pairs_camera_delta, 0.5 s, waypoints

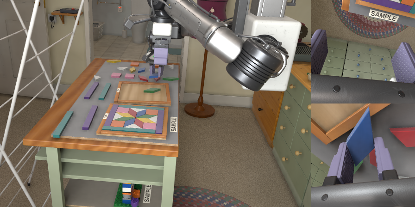R 4 -149 1536, -5 91 41, -92 -20 33, 32. L 15 -148 968, -4 91 41, 2 -41 91, 94. Base. Camera 1419, 5 -91 -41

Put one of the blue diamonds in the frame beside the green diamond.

R: position x=-42 y=+40 z=-64 rotation rx=+0.6 ry=-18.0 rz=-8.2 grip=-1 | L: position x=+0 y=+0 z=+0
